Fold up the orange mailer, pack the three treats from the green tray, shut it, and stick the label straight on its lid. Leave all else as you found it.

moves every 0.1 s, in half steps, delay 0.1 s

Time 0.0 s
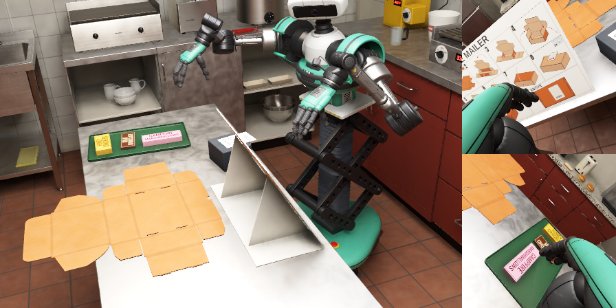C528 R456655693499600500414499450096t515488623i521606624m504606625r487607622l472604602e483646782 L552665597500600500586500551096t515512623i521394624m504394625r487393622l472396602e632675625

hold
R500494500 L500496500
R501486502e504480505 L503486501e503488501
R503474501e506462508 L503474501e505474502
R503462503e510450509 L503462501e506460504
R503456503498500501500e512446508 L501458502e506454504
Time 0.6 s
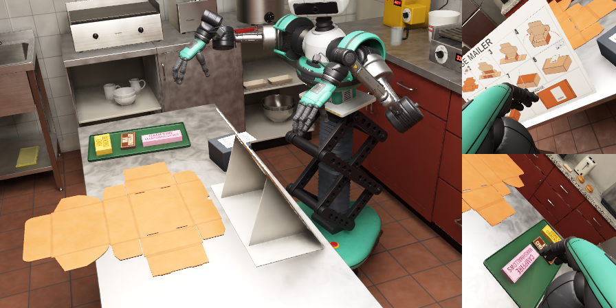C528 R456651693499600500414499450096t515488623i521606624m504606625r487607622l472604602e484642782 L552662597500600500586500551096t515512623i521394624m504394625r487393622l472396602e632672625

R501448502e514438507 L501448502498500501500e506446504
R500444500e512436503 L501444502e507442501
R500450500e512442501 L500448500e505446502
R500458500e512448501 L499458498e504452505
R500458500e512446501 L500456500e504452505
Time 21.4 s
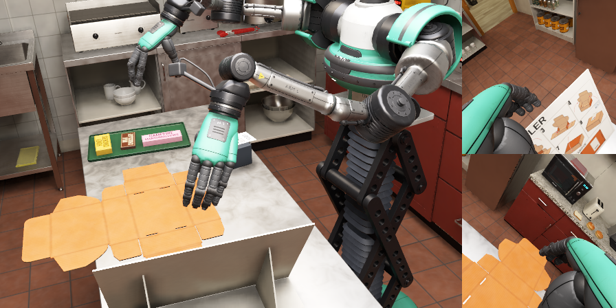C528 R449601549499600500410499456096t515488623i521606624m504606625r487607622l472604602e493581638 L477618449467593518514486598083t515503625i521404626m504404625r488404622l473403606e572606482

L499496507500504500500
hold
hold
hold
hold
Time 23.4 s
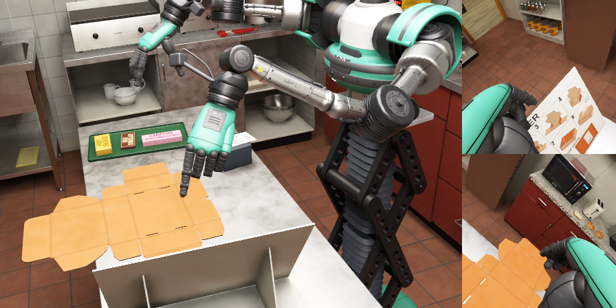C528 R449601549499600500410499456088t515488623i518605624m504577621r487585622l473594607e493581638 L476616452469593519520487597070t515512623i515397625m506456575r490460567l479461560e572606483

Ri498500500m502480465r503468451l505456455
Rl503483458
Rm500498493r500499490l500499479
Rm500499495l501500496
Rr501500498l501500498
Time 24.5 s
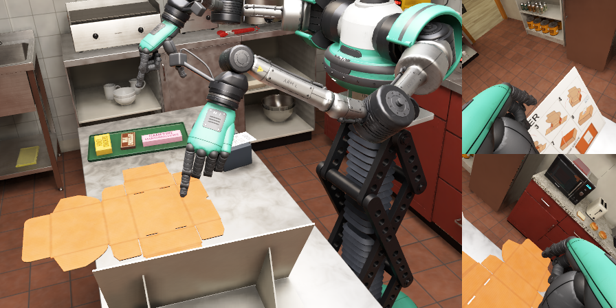C528 R451602548502600498411501454072t515488623i516605624m506543574r490539567l479539560e493581638 L476616452469593519520487597070t515512623i515397625m506456575r490460567l479461560e572606483

R545518458483488481500e500504500
R555522452478488475500e498510496 L500500500
R568518446476486469500e498514496
R577514442473486464500e499512498
R587512440471486458500e499514498
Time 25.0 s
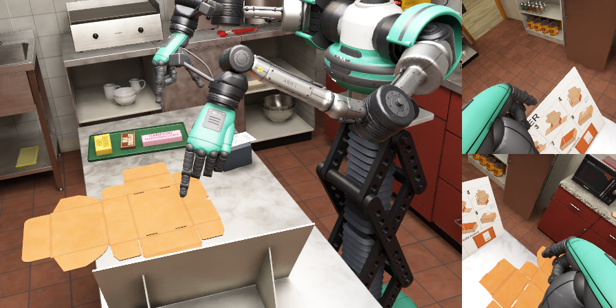C528 R465607535522596483418509444072t515488623i516605624m506543574r490540567l479539560e492583637 L476616452469593519520487597070t515512623i515397625m506456575r490460567l479461560e572606483

R595506439467490454500e499514498
R600496439465492445500e498516496 Le500504500
R601488442465494439500e499520494 Le502504499
R596472445464498433500e498518495
R589462448466504428500e500518496 Le502498499
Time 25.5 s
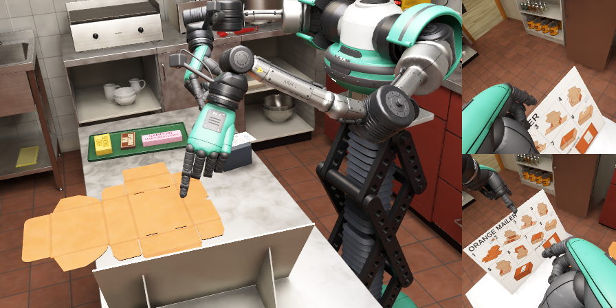C528 R491607518562568462431525432072t515488623i516605624m506543574r490540567l479539560e492587636 L476616452469593519520487597070t515512623i515397625m506456575r490460567l479461560e572606483

R576454454468510422500e499522494
R560452458472514416500e499522494
R540450461476520410500e500524496
R514460463481526408500e500528491
R491468465487532405500e501524493
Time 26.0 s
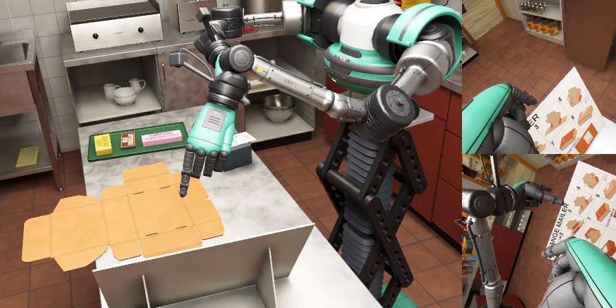C528 R510593505583500444451548427072t515488623i516605624m506543574r490540567l479539560e492592634 L476616452469593519520487597070t515512623i515397625m506456575r490460567l479461560e572606482

R471490469494536402500e501522493
R453510473502540399500
R431516478508544394500
R409508487510546382500
R396508497509548376500e501502497
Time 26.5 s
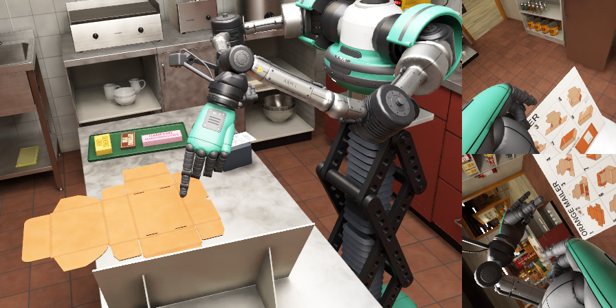C528 R499588496528442424486576437072t515488623i516605624m506543574r490540567l479539560e493598633 L476616452469593519520487597070t515512623i515397625m506456575r490460567l479461560e572606482

R395520509507548377500e501504497
R404538520508546383500e500500496
R419550529510546389500e500502500
R438558534512542392500
R462566538513538396500
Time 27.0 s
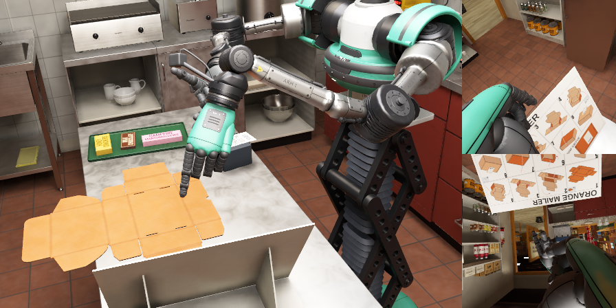C528 R469596500438469428542564436072t515488623i516605624m506543574r490540567l479539560e493598632 L476616452469593519520487597070t515512623i515397625m506456575r490460567l479461560e572606482

R485568540515536400500
R507566541517532405500
R528558540517528410500
R542548541520526415500
R552538538521522419500
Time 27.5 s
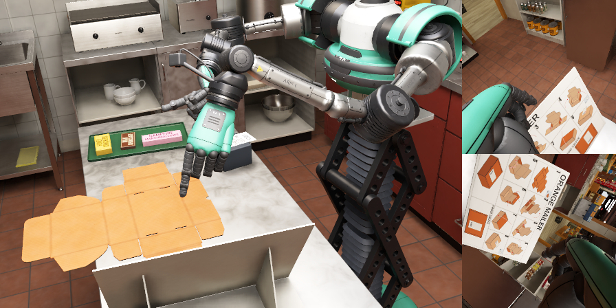C528 R466616511424545453561524425072t515488623i516605624m506543574r490540567l479539560e493598633 L476616452469593519520487597070t515512623i515397625m506456575r490460567l479461560e572606482

R560524537520516426500
R564514535520512432500e500498500
R564506535521510438500e499494498
R560498533519508444500e499496498
R557492530518504451500
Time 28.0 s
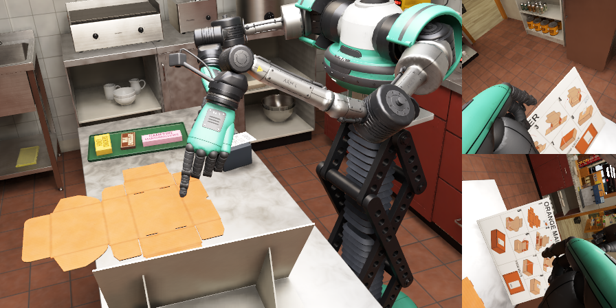C528 R483625522466591475557499418072t515488623i516605624m506543574r490540567l479539560e493599633 L476616452469593519520487597070t515512623i515397625m506456575r490460567l479461560e572606482

R550486528516502458500
R544484525515500465500
R536486521513500470500
R527488517511500475500
R521490513507500482500
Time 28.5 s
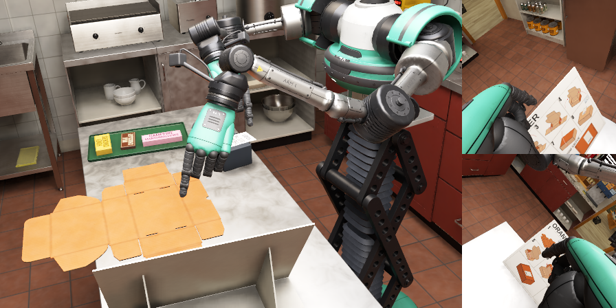C528 R497622530501599489553491416072t515488623i516605624m506543574r490540567l479539560e493599632 L476616452469593519520487597070t515512623i515397625m506456575r490460567l479461560e572606482

R512492508504500489500e499492503
R506496504e499492503
hold
hold
hold
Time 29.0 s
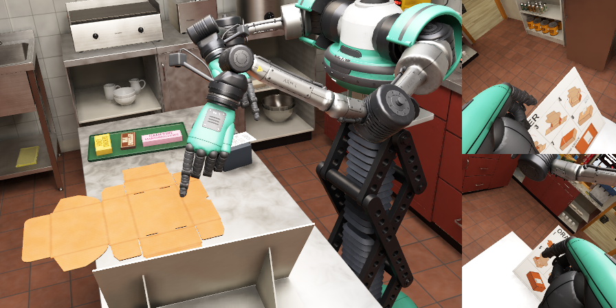C528 R501621532510599493552489415072t515488623i516605624m506543574r490540567l479539560e493599633 L476616452469593519520487597070t515512623i515397625m506456575r490460567l479461560e572606482

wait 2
L499500503500502500500
L496502511500510496500
L491508524501520493500
L484512538501532488500
L480514550501544487500e486490508
L478514560502554484500e486480508
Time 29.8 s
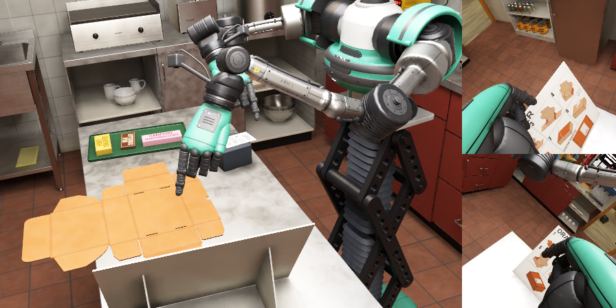C528 R501621531510599493552489415072t515488623i516605624m506543574r490540567l479539560e493599633 L474618457476594523532485593070t515512623i515397625m506456575r490460567l479461560e570605484

L478514569502562484500e481480513
L476512576501570487500e477482517
L478510579500576489500e475480518
L480504579499582492500e474476520
L482500578498584495500e473472523
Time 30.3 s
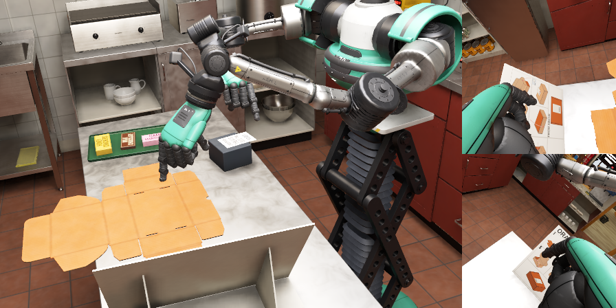C528 R501621532510599493552489415072t515488623i516605624m506543574r490540567l479539560e493599633 L469622476505596528577478560070t515512623i515397625m506456575r490460567l479461560e565600487

L483496575498584501500e475472522
L483492571498582505500e477470523
L482486564498578510500e479474527
L484484557497574514500e478474525
L483484551497568519500e483478521
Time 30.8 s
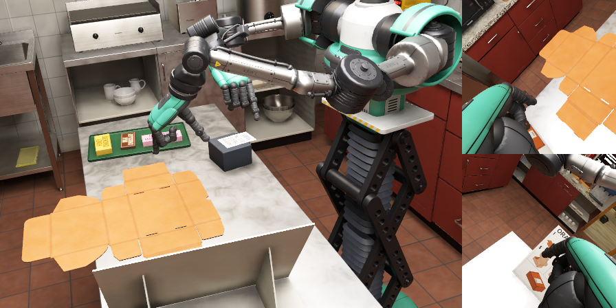C528 R501621532510599493552489415072t515488623i516605624m506543574r490540567l479539560e493599633 L465620494521597514598480492070t515512623i515397625m506456575r490460567l479461560e558593494

Re500498500 L483478545496562521500e485474520
Re500500500 L484478538496554521500e487476519
L485482531497544519500e491482519
L486482523497536519500e492482512
L488484518498528516500
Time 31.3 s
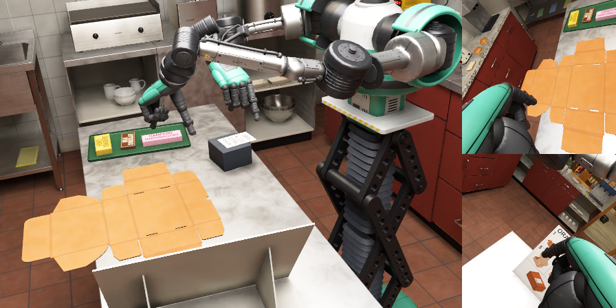C528 R501621532510599493552489415072t515488623i516605624m506543574r490540567l479539560e493599633 L460616505509600502582494443070t515512623i515397625m506456575r490460567l479461560e554587499

L492488512499520512500
L497494508
L499496503499504503500
L500498500
hold
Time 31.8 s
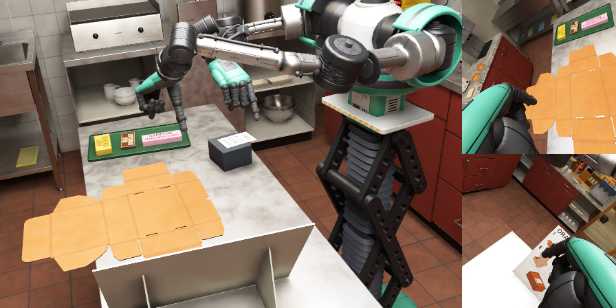C528 R501621532510599493552489415072t515488623i516605624m506543574r490540567l479539560e493599633 L458613508500600500573500431070t515512623i515397625m506456575r490460567l479461560e553585501

hold
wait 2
B501494496
B503481486
R496498506499500498500 B506466475
L488500518499500498500 B508455468
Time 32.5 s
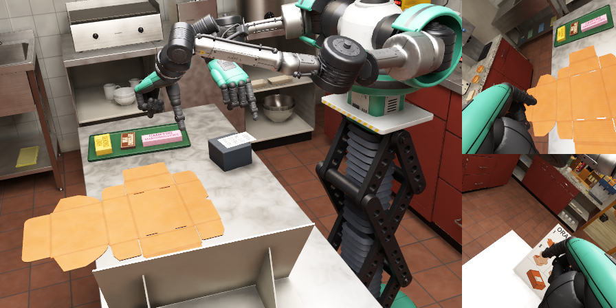C528 R499621534509599494551490414072t515488623i516605624m506543574r490540567l479539560e491599637 L456613511499600500571501430070t515512623i515397625m506456575r490460567l479461560e550585504

R485500522 B509451465
B508454467
B506465474
B503482486
hold
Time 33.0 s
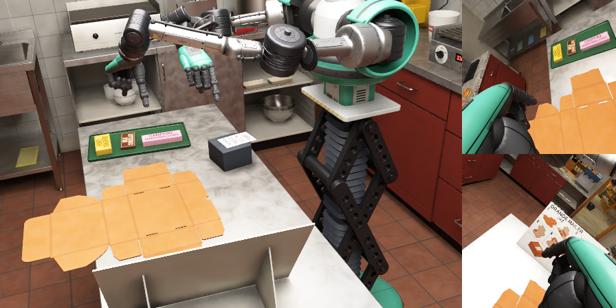C528 R477621569510599491540487409072t515488623i516605624m506543574r490540567l479539560e484599668 L431614551501600499563499422070t515512623i515397625m506456575r490460567l479461560e526585530

hold
hold
hold
L492500517
hold
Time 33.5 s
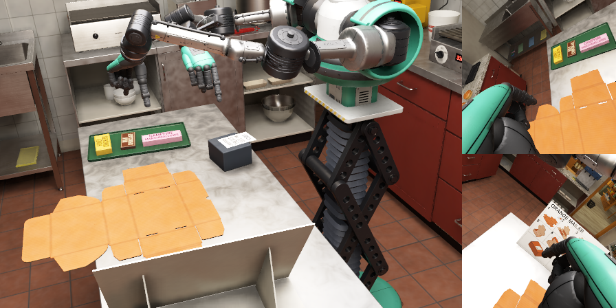C528 R479621565509599492540489409072t515488623i516605624m506543574r490540567l479539560e484599668 L433613548500600501563501422070t515512623i515397625m506456575r490460567l479461560e526585530

hold
hold
hold
hold
hold
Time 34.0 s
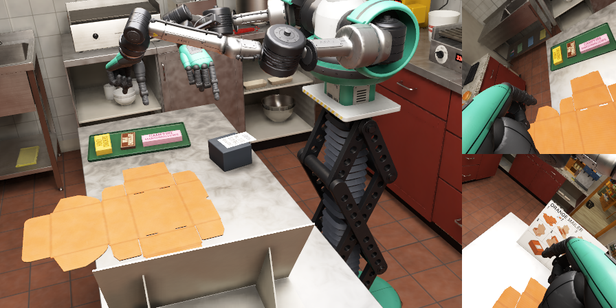C528 R478621568509599492540489409072t515488623i516605624m506543574r490540567l479539560e484599669 L432613550500600500562500422070t515512623i515397625m506456575r490460567l479461560e525585531

hold
L500500504
R501506502e500520496 L501506502e499512503
R502516499e501540493 L501518497e497528503
R501530497e502556490 L501530497e495542504
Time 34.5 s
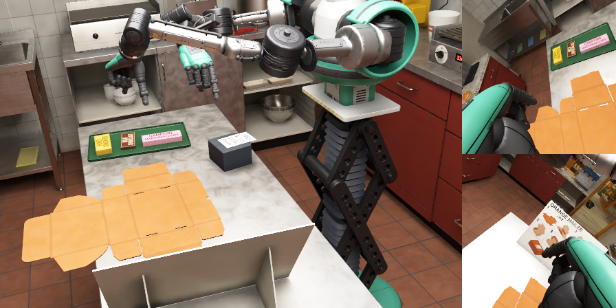C528 R478621568509599491540489409072t515488623i516605624m506543574r490540567l479539560e484600669 L432613551500600500562500422070t515512623i515397625m506456575r490460567l479461560e525585531

R499534498e502558490 L499536498e496548502
R498544501e501562493 L501544502e497554499
R500546500e501562493 L501548502e497556497
R500540500e499554494 L500540500e497548499
R500534500500500500500e498546495 L500534500500500500500e496542500
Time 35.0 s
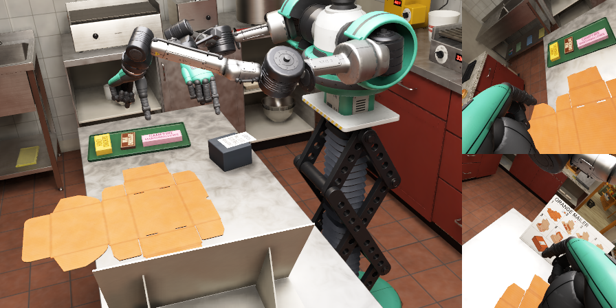C528 R478632568509599492540489409072t515488623i516605624m506543574r490540567l479539560e485616667 L432625550500600500562500422070t515512623i515397625m506456575r490460567l479461560e525599530

R502534499e497546497 L502532499e495544498
R502540499e498554495 L500540500e496552495
R500538500e498554495 L500540500e496552495
R500536500e496550495 L500538500e496550495
R500538500e496550495 L500540500e496550495
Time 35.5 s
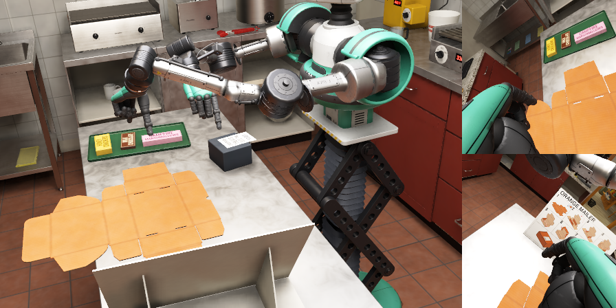C528 R478642568509599492539489409072t515488623i516605624m506543574r490540567l479539560e484629665 L432635550500600500562500422070t515512623i515397625m506456575r490460567l479461560e524612530

R501538502e496550495 L500538500e496548495
R500536500e494546496 L500534500e496546495
R500536500e494546496 L500536500e495548493
R500538500e494548496 L500540500e495552493
R500536500e494548496 L500538500e493550494
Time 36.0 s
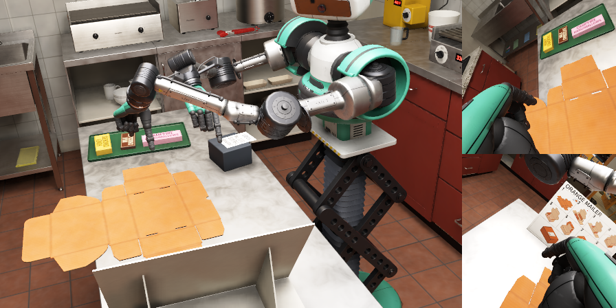C528 R478652568509599492540489409072t515488623i516605624m506543574r490540567l479539560e483642664 L432645550500600500562500422070t515512623i515397625m506456575r490460567l479461560e522625528

R500536500e494548496 L500536500e493550494
R500540500e494550496 L502540499501500497500e493552494
R500540500e491552495 L501540502e492554492
R500542500499500498500e491556495 L500542500e492560491
R500542500e491558495 L500542500e492562491
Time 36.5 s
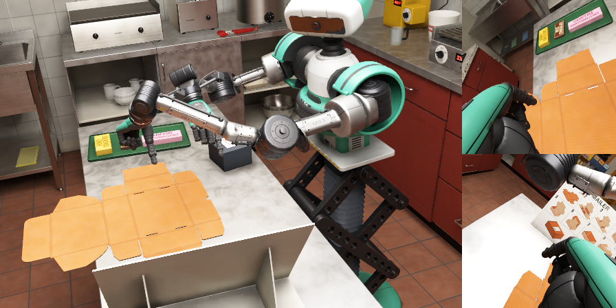C528 R478663568509599492540489409072t515488623i516605624m506543574r490540567l479539560e482656663 L432656550501600500562500422070t515512623i515397625m506456575r490460567l479461560e521639526

R500546500e493560494 L500546500e492564491
R501542502e490556493 L500542500e492562491
R503542501e490558493 L502542499e492564491
R502540499e490558491 L502538499e490564493
R502534499e489554490 L500534500e489560494
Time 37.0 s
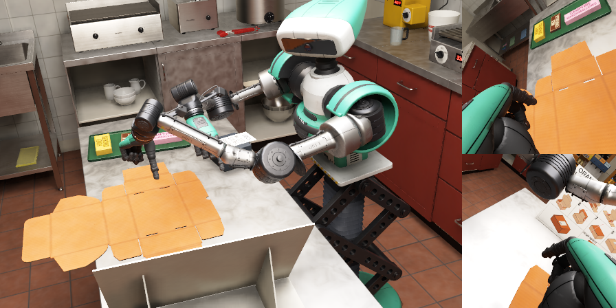C528 R478675568510599491539488409072t515488623i516605624m506543574r490540567l479539560e479671662 L432668550501600500562500422070t515512623i515397625m506456575r490460567l479461560e518656524

R503524501501500502500e488546488 L501522502499500503500e489550494
R503514501e493532490 L503510501e492534497
R503502501e499514494 Le496514502
L503498503
hold
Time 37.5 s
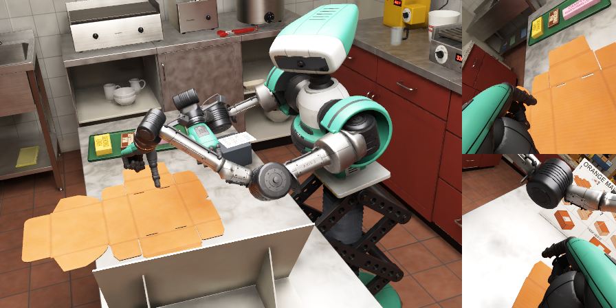C528 R478680568509599492539489409072t515488623i516605624m506543574r490540567l479539560e477681660 L432673550500600500562500422070t515512623i515397625m506456575r490460567l479461560e516667523

hold
hold
hold
hold
hold
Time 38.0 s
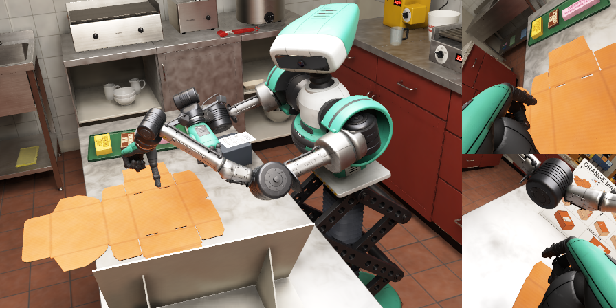C528 R478680568509599492539489409072t515488623i516605624m506543574r490540567l479539560e477681660 L432673550500600500562500422070t515512623i515397625m506456575r490460567l479461560e516667523

hold
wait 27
Re496494506
Re490472522
Re482450534
Re484440538
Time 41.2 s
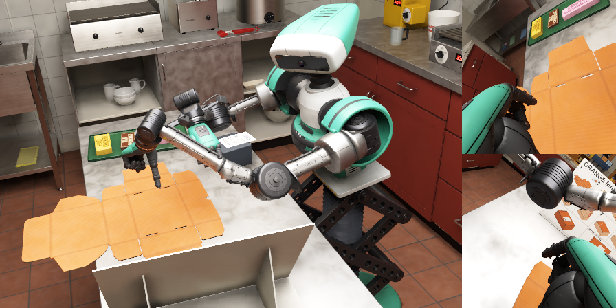C528 R478680568509599492539489409072t515488623i516605624m506543574r490540567l479539560e476679661 L432673550500600500562500422070t515512623i515397625m506456575r490460567l479461560e516667523

Re487440534
Re489436531
Re492440527
Re496458517
hold
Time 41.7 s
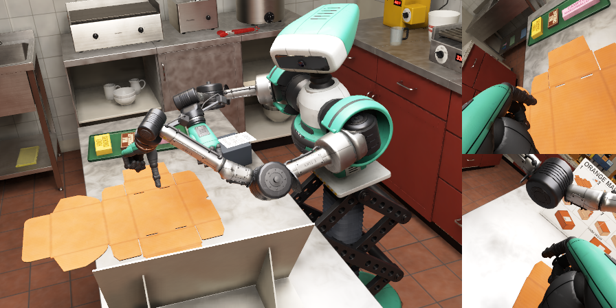C528 R478680568509599492540489409072t515488623i516605624m506543574r490540567l479539560e473663670 L432673550500600500562500422070t515512623i515397625m506456575r490460567l479461560e516667523

hold
R500500500
hold
hold
hold
Le501494493
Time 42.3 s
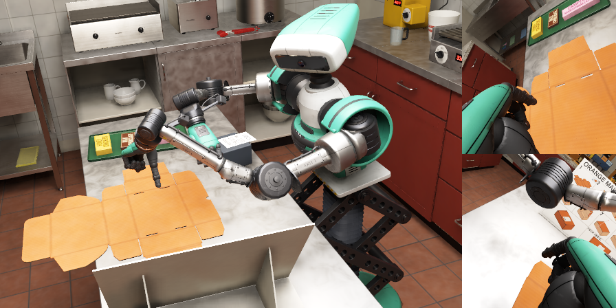C528 R478680568509599492539489409072t515488623i516605624m506543574r490540567l479539560e473661671 L432673550500600500562500422070t515512623i515397625m506456575r490460567l479461560e516667523

L500498500e507482482
Le511472471
Le512468468
Le513468470
L500498500e513464475
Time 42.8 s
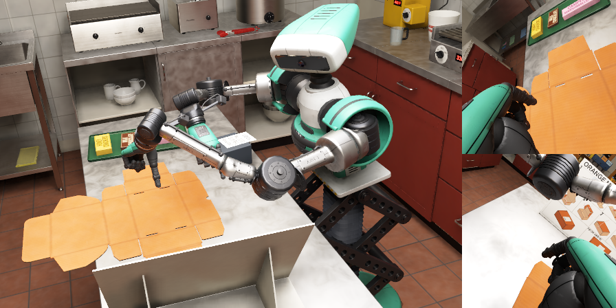C528 R478680568509599492539489409072t515488623i516605624m506543574r490540567l479539560e473661671 L432673550500600500562500422070t515512623i515397625m506456575r490460567l479461560e518662518

Le512462477
Le513462479
L500498500e511464484
hold
hold
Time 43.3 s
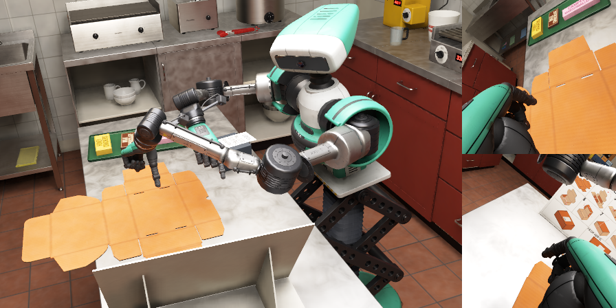C528 R478680568509599492539489409072t515488623i516605624m506543574r490540567l479539560e472661671 L432673550500600500563500422070t515512623i515397625m506456575r490460567l479461560e521652512

hold
hold
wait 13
R505542498t500505501i500496501 L493538494500508500500t500493502i500504501
R508582494t500510501i500490501 L484576488500516500500t500488503i500508502m500500499r500499499l500500499
R508592494t500512501i500489501 L480596485500520500500t500495501i500501500l501500500
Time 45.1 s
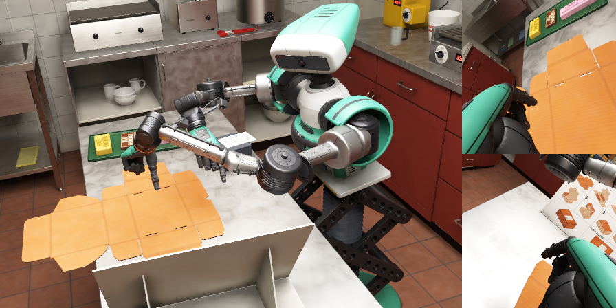C528 R479686567509599492540489409068t515491624i516603625m506543574r490540567l479539560e473662671 L431678550500600500559500420065t515509624i515401626m506456575r490460567l479461560e521653512

R505576496t500513500i500487500e507526506 L481588487500520500500t500494501i500502500
R504564498501500502500t500512500i500487500 L487580490498516501500t500485502i500511501m500500497r500500497l500499498
R503550501t500513500i500487500 L490572493499510503500t500501499i500494498m500500501r499500500l499500500
R503530501t500514500i500487500 L496564495t500499500i499494499m500500501l500500501
Rt500512500i500488500 L497552499500502500500t500492500i500501500m500500499r500500499l500500499
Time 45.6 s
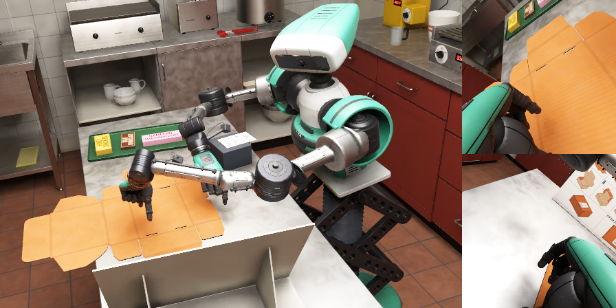C528 R480704567509599492540489409038t515510624i516582625m506543574r490540567l479539560e474670673 L427700547500600500548500412049t515498626i516412628m506456573r490460565l478461559e518661518

Rt500510500i500490500 L500530500t500504499i500493498m500500501r500500501l501500501
Rt500507500i500496500 Lt500496500i500501500m500500499r500500499l500500499
Rt500502500i499497500 Lt500511498i500491497m500500502r500500501l500500501
Rt500502500 Lt500507499m500500501r500500501
Rt500505499i500493499r500500499l500500499
